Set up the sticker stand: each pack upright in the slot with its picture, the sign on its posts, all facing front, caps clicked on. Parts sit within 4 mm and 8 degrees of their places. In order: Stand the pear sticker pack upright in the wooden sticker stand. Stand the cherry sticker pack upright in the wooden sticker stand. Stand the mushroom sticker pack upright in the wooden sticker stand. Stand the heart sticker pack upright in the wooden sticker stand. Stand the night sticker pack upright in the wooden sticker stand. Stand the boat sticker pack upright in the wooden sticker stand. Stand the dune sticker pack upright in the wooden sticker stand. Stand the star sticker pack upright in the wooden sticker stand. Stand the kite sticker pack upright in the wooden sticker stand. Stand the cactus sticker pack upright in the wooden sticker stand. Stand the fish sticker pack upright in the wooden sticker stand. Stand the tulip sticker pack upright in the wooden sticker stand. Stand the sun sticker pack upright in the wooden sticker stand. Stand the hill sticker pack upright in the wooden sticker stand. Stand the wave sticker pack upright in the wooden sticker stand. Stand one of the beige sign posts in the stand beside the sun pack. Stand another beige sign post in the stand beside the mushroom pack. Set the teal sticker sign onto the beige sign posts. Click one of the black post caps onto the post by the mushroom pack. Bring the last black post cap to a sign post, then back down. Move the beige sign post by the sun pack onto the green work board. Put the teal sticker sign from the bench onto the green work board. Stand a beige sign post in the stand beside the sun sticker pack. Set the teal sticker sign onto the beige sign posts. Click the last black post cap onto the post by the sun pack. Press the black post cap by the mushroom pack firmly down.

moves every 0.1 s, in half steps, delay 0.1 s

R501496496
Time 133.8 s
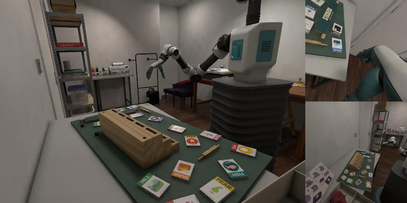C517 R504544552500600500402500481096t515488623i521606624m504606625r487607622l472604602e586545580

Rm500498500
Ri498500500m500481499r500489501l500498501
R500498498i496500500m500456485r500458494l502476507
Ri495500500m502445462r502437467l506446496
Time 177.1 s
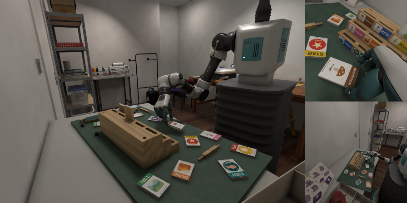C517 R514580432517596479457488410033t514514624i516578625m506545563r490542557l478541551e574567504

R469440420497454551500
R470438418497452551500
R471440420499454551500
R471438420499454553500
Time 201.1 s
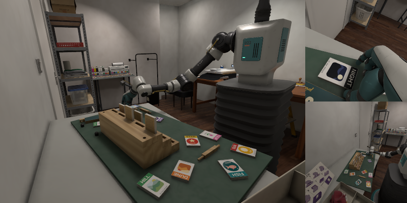C517 R445590516469594485453499588043t515507624i515587625m506543574r490540566l478539560e551550521

R502508500
hold
hold
R502502499
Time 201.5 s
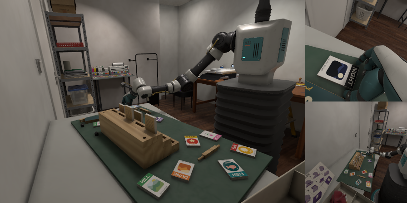C517 R445592516469594484453499588043t516507624i515587625m506543574r490540566l478539560e551550520

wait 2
R502500499501500502500t499505500i500494500
hold
R502500499500500502500t500505500i500494500
R502500500500500502500t500505500i500495500
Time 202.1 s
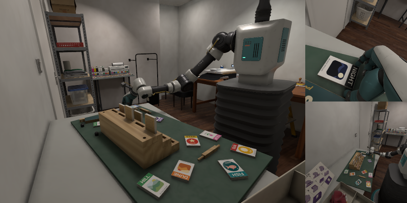C517 R445592516468593484453499588039t515508624i515580625m506543574r490540566l478539560e552550521

R502500500499500504500t500505500i500495500
Rt500502500i500499500
Rt500507500i501495500m500500499r500500499l501500499
R502500500t500513500i501490499m500500497r500500497l501500497
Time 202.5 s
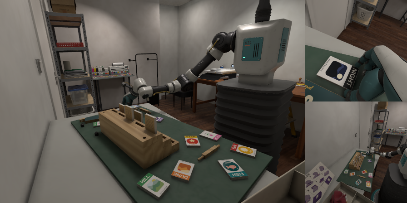C517 R445592516467593483453499588038t515508624i515578625m506543574r490540566l478539560e552551522

Rt501517499i502486498
Rt501518499i501489498m500500497r500500497l501500497
Rt501519498i501487498m500500497r500500497l501500498
R501496502m500500497l501500498
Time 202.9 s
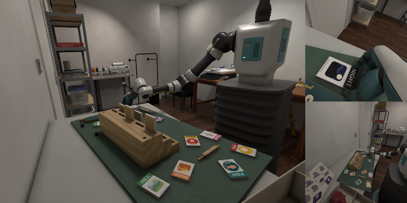C517 R446592515467593483453500588035t515509624i516575625m506543570r490540562l479539556e552551522

R501490502m500500497r500500497l500500498
R502478499502498500500m500500497l500500498
R502464492504492501500
R501450482506482501500m500500497r500501497l500501498
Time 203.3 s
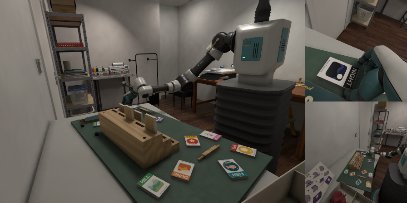C517 R445589516467593483451498587034t515511624i515576626m506543566r490540560l479539554e552550523

R500444469511468499500
R499438454517454498500
R500436442523440498500m500501498r500501499l500501499
R500432434525434498500
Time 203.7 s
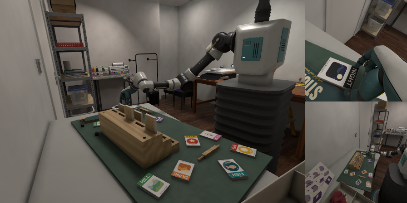C517 R445577506474595485425489565035t515511624i515576626m506544563r490541557l478541552e552549525

R501432430527430499500
R504430429527430501500m500501500r500501499l500501499
R506430429527428501500
R506430429526428503500
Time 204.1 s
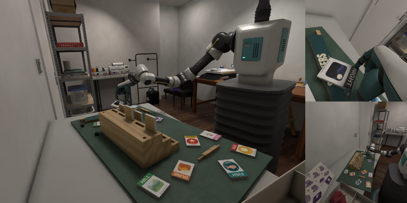C517 R446566495479597491406482528035t515511624i515576626m506545563r490542556l478542551e550547525

R506432429526428505500
R508440430526430505500
R510442430525428506500
R512448431526428511500
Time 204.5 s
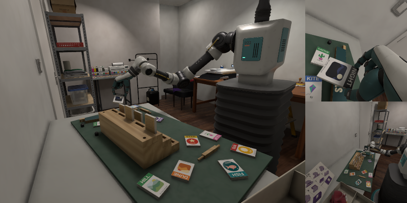C517 R447554481479598498405479478035t515511624i515576626m506545563r490542556l478542551e546544522

R512452431525428515500
R514460431525430517500
R514466431524432519500
R516472430524430521500
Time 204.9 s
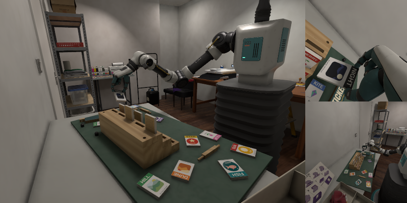C517 R448547468468595502428477434035t515511624i515576626m506545563r490542556l478542551e543543517

R515476427523430522500
R514478429523432524500
R515480427521432524500
R517482426518432525500
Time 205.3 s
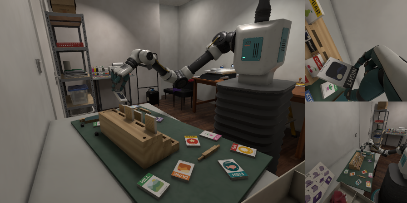C517 R450543454453588498468482407035t515511624i515576626m506545563r490542556l478542551e540542509

R519484424518430527500
R519486426515430529500
R518490430515432529500
R520494431513432530500
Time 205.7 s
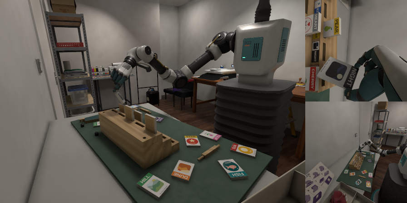C517 R453541440442580483516491402035t515511624i515576626m506545563r490542556l478542551e538540500

R521500433511432530500
R522506440507436529500
R519512449506446526500
R518518463503458519500
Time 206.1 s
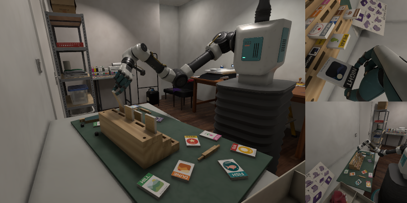C517 R456542427439570462555503417035t515511624i515576626m506545563r490542556l478542551e536537492

R512522476501474513500
R509522488500486506500
R505518495t502516499r499501500
R502508499
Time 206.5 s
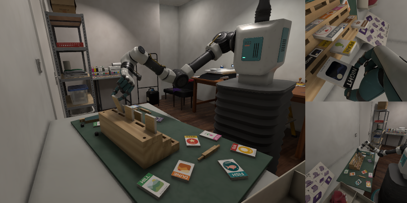C517 R458547423440566455565508425035t515511624i515576626m506545563r490543556l478542551e537538490

R502502500500500500500
hold
hold
R505492497506496501500
R506492493510494502500
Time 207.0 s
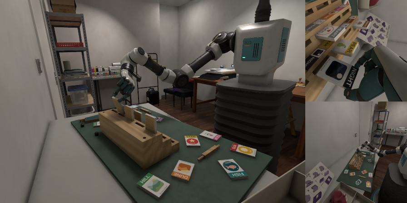C517 R457547423441567455566508425035t516511624i515576626m506545563r490543556l478542551e537538490

R506498493
R505508497
R502508499502500500500
R500506498
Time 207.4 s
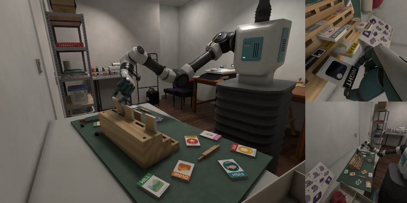C517 R458548423441568456567511427035t516511624i515576626m506545563r490543556l478542551e537537488

R499502496
R500500494
R502500492
R503500495
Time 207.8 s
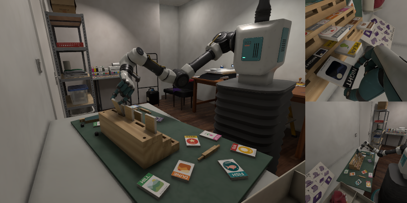C517 R457549422441568456567512427035t516511624i515576626m506545563r490543556l478542551e537537486

R504502499498502500500t500516498
R503502503495502497500
R500502508489504493500
R497500512488506491500
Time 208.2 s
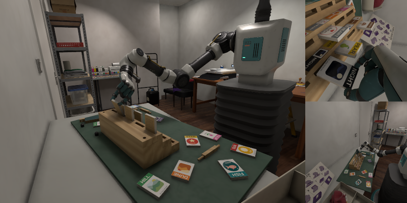C517 R457550422441568456567509426035t515511624i515576626m506545563r490543556l478542551e537537488

R508500517
R522500520
R528504520501502502500
R527508517
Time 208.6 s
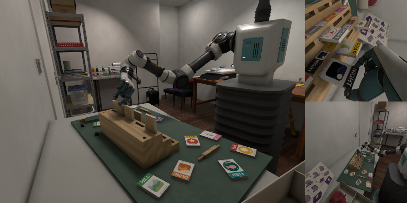C517 R459551425443568454565504424035t515511624i515576626m506545563r490543556l478542551e538540494

R520512511
R513512507
R506508501
hold
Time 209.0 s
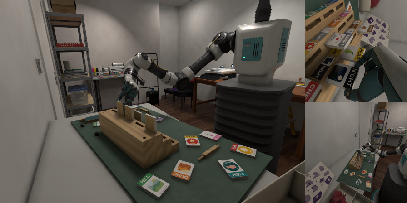C517 R462554427442568455564505424035t515511624i515577626m506545563r490543556l478542551e540543497

hold
hold
R504496501t500512499i501489498
R504496501500500498500t500504500i500496500
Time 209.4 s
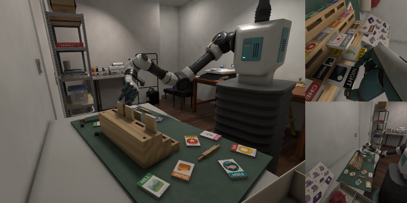C517 R462554427442568455564505424035t515511624i515577625m506545563r490543556l478542551e540543497

R507488504t500499500i500501500
R513480507t500497500i500503500
R525470517502504499500t500495500i500505500
R535468524503510497500t500493500i500509500m500499505r500498503l501498503
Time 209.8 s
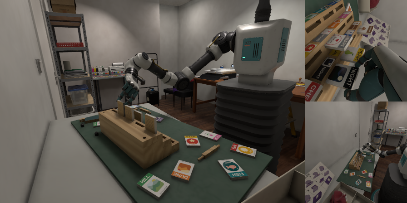C517 R463552429442569456564504423040t515508624i515580626m506545563r490543556l478542551e540543499

R548480531504520491500t500498500i500507500m500500506r500499503l500499503
R557500535504530485500t500501500i500503500m500500506r500498507l501498506
R564526541505542481500t500503500m500500506r500500504l500499504
R570542547506552477500m500499505r500500504
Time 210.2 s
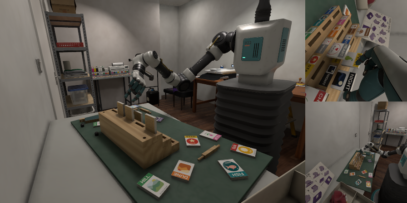C517 R473552436441575469549502413045t515506624i515587626m506545570r490541562l478540556e546548509

R575552552505558474500m500499504r500500502l500500502
R579554555503560474500r500500502
R578554557500560475500r500500502l501500502
R578554559500560475500
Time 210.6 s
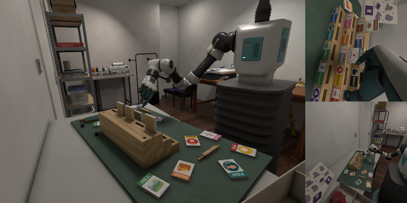C517 R489564449449586495507498400043t515507624i515586626m506544574r490541565l478540559e560556521

R578556559498560477500r500499501
R576556559498558477500
R567552554497552481500
R555548545498544483500
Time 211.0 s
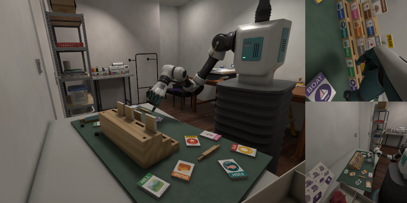C517 R502574460461592509474498404043t515507624i515586626m506544574r490540566l479540559e576561531

R538544530497530489500
R525540517500518494500
R513530507500508498500
R504518499
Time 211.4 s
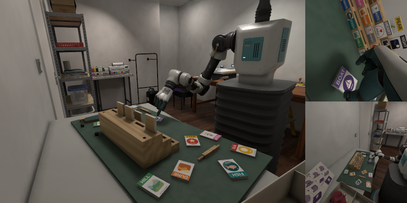C517 R508582465468594513459498409043t515507624i515586626m506544574r490540566l479540559e585563533

R500508498
hold
hold
hold
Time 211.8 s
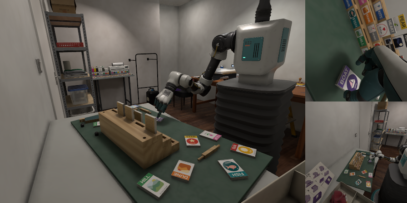C517 R508583465468594513459498409043t515507624i515586626m506544574r490540566l479540559e586563532

hold
hold
R501498496
R499498496
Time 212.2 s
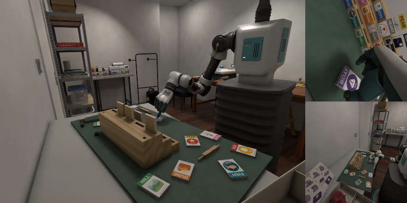C517 R508583465468594513459498409043t515507624i515586626m506544574r490540566l479540559e586563532

R499498496
hold
hold
hold
R500506498
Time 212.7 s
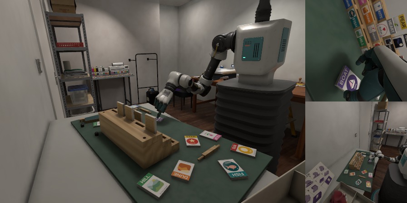C517 R507583465468594513459498409043t515507624i515586626m506544574r490540566l479540559e586564532

R501516496
R501526496
R501528496500500498500
R502528499
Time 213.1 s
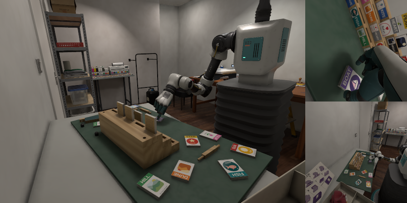C517 R507589465468594513459499409043t515507624i515586626m506544574r490540566l479540559e588565530

R502524499
R502516499
R500508498
hold
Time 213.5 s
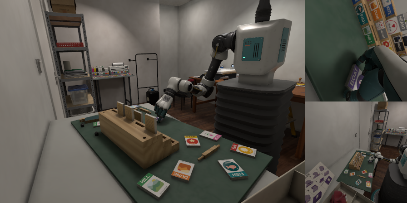C517 R508592465468594513459499409043t515507624i515586626m506544574r490540566l479540559e590565529

hold
Rt500506500i500496500
R499500498498500500500t500501500i501500500
R499500498499500498500t501507500i501495500m500500499r500500499
R499500498497500497500t501513499i501490499m500500497r500500497l500500497
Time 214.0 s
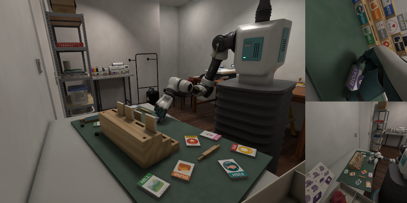C517 R508592465469594513459499409040t515509624i515583626m506544574r490540565l479540559e590565530

Rt501517499i501486499l501500497
R500500498499500498500t501516499i500487499m500500497r500500497
Rt501518498i500487498m500500497r500500497l501501498
Ri501487498m500500497l500500498
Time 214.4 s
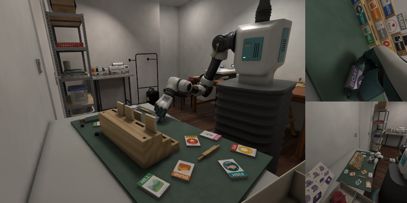C517 R508592465471595512459499409034t514512624i515578625m506544569r490540561l479540555e589565530

Rm500500497r500500497l500500498
Rt502517498m500500497r500501497l500500498
Rm500500497l500501498
R499496496
R501490496m500500497r500501498l500501498
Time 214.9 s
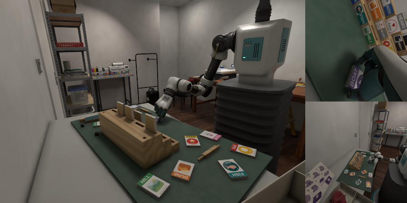C517 R508592465471595512459499409034t514513624i515579625m506544566r490541558l478541553e588565530

R497480495498502500500
R495468497496506499500
R487460495490516499500i501486498m500501499r500501499
R478458490482528499500
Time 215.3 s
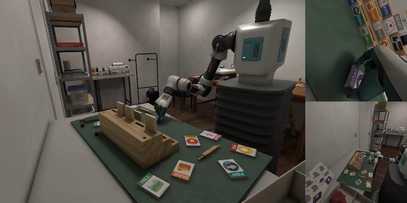C517 R507588464472595511457498410033t515514624i515579625m506544563r490542557l478541551e586564531

R464460487473542499500
R455462484465552499500
R449466483459560498500
R448466485455562497500
